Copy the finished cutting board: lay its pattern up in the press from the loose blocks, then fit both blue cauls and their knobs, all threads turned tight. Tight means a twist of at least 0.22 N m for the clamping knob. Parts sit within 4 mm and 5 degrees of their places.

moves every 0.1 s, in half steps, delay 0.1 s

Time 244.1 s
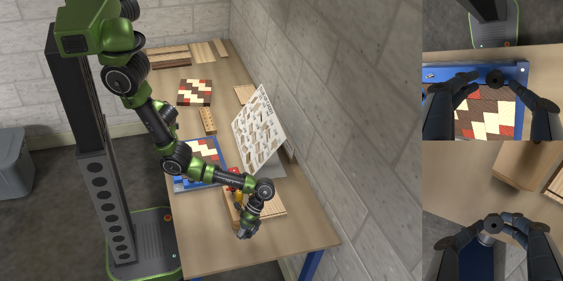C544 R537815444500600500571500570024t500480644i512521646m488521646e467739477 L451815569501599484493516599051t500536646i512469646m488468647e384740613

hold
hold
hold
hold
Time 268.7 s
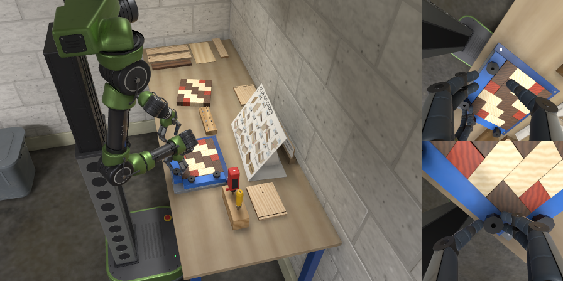C544 R459817531500600500588500453029t500476646i512522647m488523647e414741467 L450798570499600500572501569048t500533646i512468646m488469646e384736624

R501500498500618500500t500520492i500485495m500485495
R501500496501624498500t500524490i500482493m500480493
R499500494501624498500t500521491i500486494m500481493
R499498494501610498500t500519492i500489495
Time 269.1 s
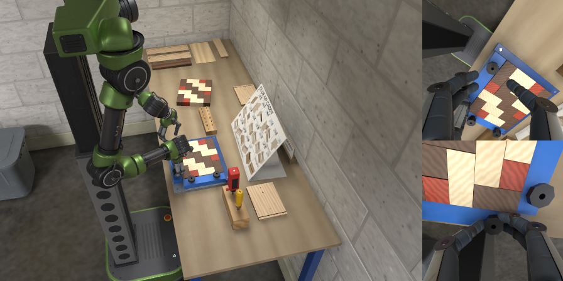C544 R460817531500600499537499407024t500479644i512517646m488523647e406738461 L450798570499600500572501569048t500533646i512468646m488469646e384736624

R498500499500474500500i500490496m500481493
hold
Rt500519493i500491497
hold
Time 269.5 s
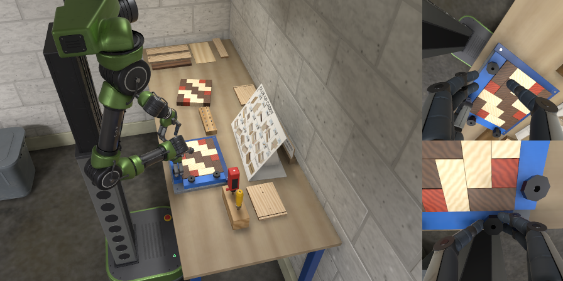C544 R460817531500600499535499406024t500479644i512517645m488522646e406737459 L450798570499600500572501569048t500533646i512468646m488469646e384736624

hold
R497498497t500512496i500493498m500488497
Rt500503499i500498499m500497499
Rt500499500i500501500m500501500
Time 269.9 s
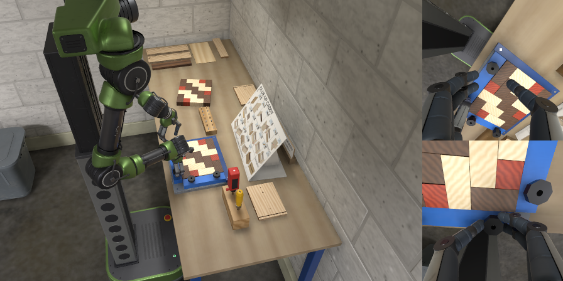C544 R460817531500600499538499407024t500478644i512517646m488522646e406737460 L450798570499600500572501569048t500533646i512468646m488469646e384736624

Rt500498500i500502500m500502500
R498498499t500497500i500503500m500503500
R498498499t500497500i500504500m500504500
Rt500497500i500504500m500503500
Ri500505500
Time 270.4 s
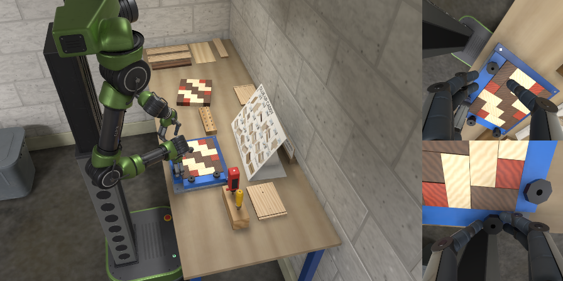C544 R460817531500600499539499408031t500475644i512521646m488525647e406737460 L450798570499600500572501569048t500533646i512468646m488469646e384736624

Ri500505501m500501500
Rt500499501
Rt500496501i500505501m500503500
R500498500i500504500
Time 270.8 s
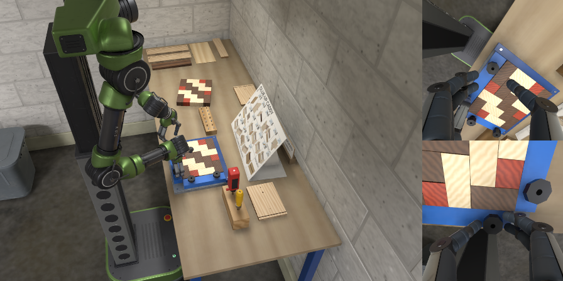C544 R460817531500600499539499408037t500473645i512526647m488527647e406737460 L450798570499600500572501569048t500533646i512468646m488469646e384736624

R500490500t500495500i500505500m500504500
R500472500t500497500
R493460492t500496500i500504500m500504500
R481468467
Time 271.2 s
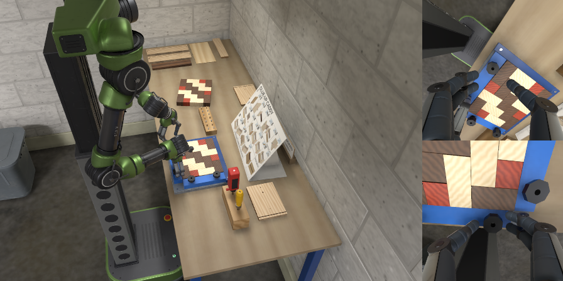C544 R460815531500600499539499408046t500468645i512531647m488531647e405737460 L450798570499600500572501569048t500533646i512468646m488469646e384736624

R468472441502500501500t500495500i500505500m500505500
R461448427
R460418432t500496500i500504500m500504500
R472408449i500503500
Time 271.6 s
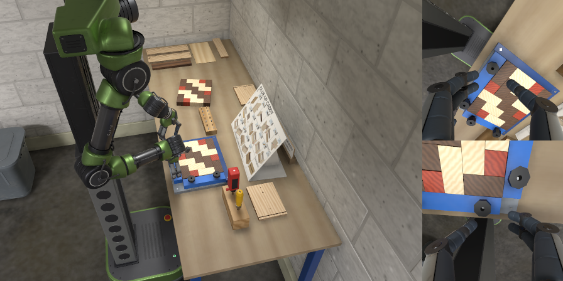C544 R456808523499600500539500408055t500463645i512535647m488535647e395732457 L451798570499600500572501569048t500533646i512468646m488469646e384736624

R482422468500500500500
R494452485
hold
hold
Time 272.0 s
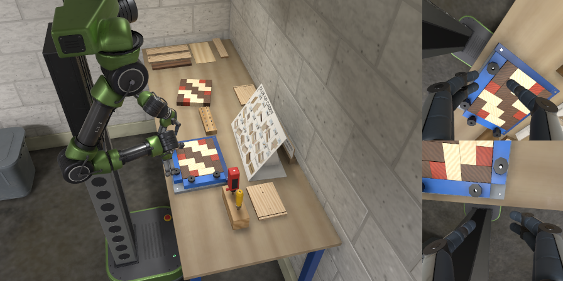C544 R451794516500600501539501408059t500461645i512538647m488537647e384726458 L450798569499600500572501569048t500533646i512468646m488469646e384736624

hold
hold
hold
hold
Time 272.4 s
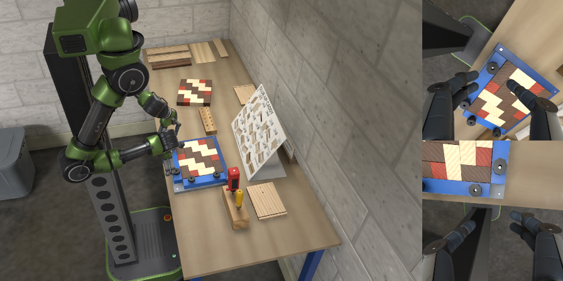C544 R452794516499600500539501408059t500461645i512538647m488537647e384726458 L450798569499600500572501569048t500533646i512468646m488469646e384736624

hold
hold
hold
hold
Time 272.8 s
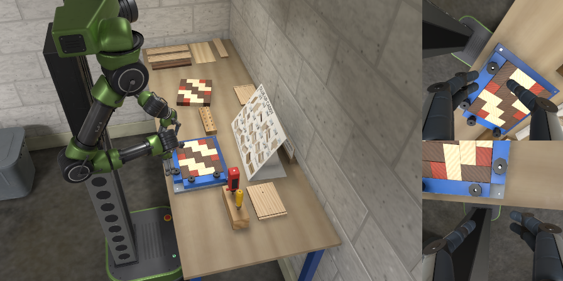C544 R451794516499600500539500408059t500461645i512538647m488537647e384726458 L450798570499600500572501569048t500533646i512468646m488469646e384736624

hold
hold
hold
hold
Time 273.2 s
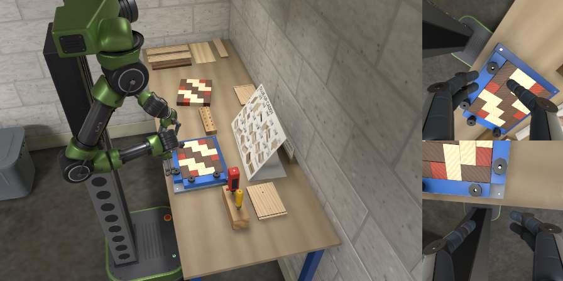C544 R452794516499600500539501408059t500461645i512538647m488537647e384726458 L450798570499600500572501569048t500533646i512468646m488469646e384736624

done
